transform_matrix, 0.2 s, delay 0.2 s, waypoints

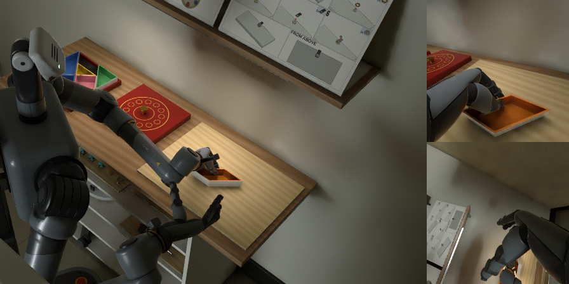R 354 -317 407, 53 84 13, 82 -48 -31, 96, tips 17 -13 122, 29 106 123, 6 107 125, -18 107 121. L 625 29 38, 51 -20 -84, -35 -94 1, 0, tips 17 -38 124, 24 -55 126, 6 -55 126, -13 -40 66. Base. Camera -78 -1035 1399, 39 61 -69, 89 -44 12
right matrix: 0.195 0.823 0.533 0.354 -0.271 -0.477 0.836 -0.317 0.943 -0.307 0.130 0.407; gripper: 0.096; thumb: 0.017 -0.013 0.122; index: 0.029 0.106 0.123; middle: 0.006 0.107 0.125; ring: -0.018 0.107 0.121
left matrix: 0.785 -0.351 0.510 0.625 -0.290 -0.936 -0.199 0.029 0.547 0.009 -0.837 0.038; gripper: 0.000; thumb: 0.017 -0.038 0.124; index: 0.024 -0.055 0.126; middle: 0.006 -0.055 0.126; ring: -0.013 -0.040 0.066
base: 0.000 0.000 0.000

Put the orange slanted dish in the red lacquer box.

right matrix: 0.196 0.823 0.533 0.354 -0.270 -0.477 0.836 -0.317 0.943 -0.308 0.129 0.406
left matrix: 0.783 -0.353 0.512 0.625 -0.288 -0.935 -0.205 0.028 0.551 0.013 -0.834 0.050; thumb: 0.022 -0.075 0.103; index: 0.023 -0.034 0.115; middle: 0.006 -0.037 0.114; ring: -0.013 -0.040 0.064
base: 0.000 0.000 0.001
